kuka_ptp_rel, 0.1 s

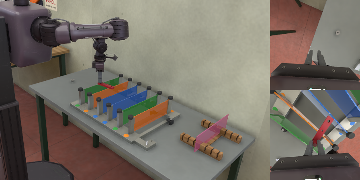R joints 96 39 -111 111 -72 -2 24, 421 -145 170, 0 0 -100, -68 -74 0, 15. L joints 111 77 -126 116 -74 -3 -37, 384 358 182, 0 0 -100, 26 -97 0, 16. Torso joints 784. Base. Camera -616 -1378 891, 66 61 -44, 69 -72 6

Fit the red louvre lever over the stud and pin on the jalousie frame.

R: PTP_REL {A1 1.73, A2 3.93, A3 -1.19, A4 1.30, A5 0.06, A6 0.66, A7 1.46}
R: GRIP(0.4)
L: PTP_REL {A1 0.49, A2 0.15, A3 0.27, A4 0.23, A5 -0.67, A6 0.31, A7 0.13}
SET_torso({t1 -3.8})
